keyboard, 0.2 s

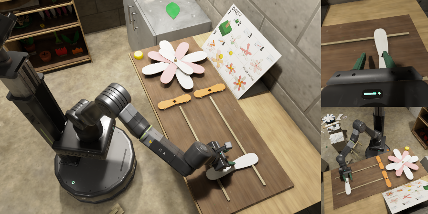R 295 992 415, 69 68 24, 32 0 -95, 52. Base. Camera 1873, 0 83 56, 100 -1 0

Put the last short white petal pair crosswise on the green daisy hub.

> d4 r1 s26 k1 q2 j2
